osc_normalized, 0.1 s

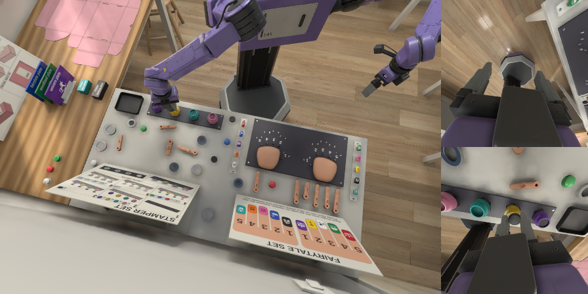R 323 -487 86, 1 -1 -100, 2 -100 1, 26. L 400 309 166, 0 0 -100, 40 -92 0, 94. Base. Camera 793 -324 984, -29 2 -96, 14 99 -3

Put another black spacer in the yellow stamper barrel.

[-0.003, 0.002, -0.001, 0.000, 0.000, 0.000, 0.97, 0.000, 0.000, 0.000, 0.000, 0.000, 0.000, -1.00, 0.000, 0.000, 0.000]
